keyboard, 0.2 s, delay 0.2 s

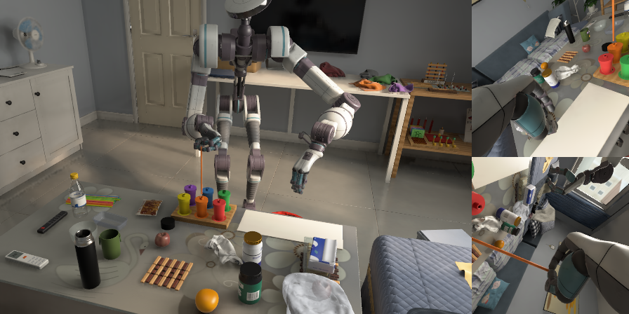R -131 606 1421, -44 9 -89, 89 -10 -45, 0, tips 24 48 133, 27 69 136, 9 55 84. L 298 747 1366, 0 100 0, 60 0 80, 21, tips 21 -37 153, 30 -79 155, 6 -79 155. Camera 967, 1 41 91, 100 -3 0

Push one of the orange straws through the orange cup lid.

R> f9 w2
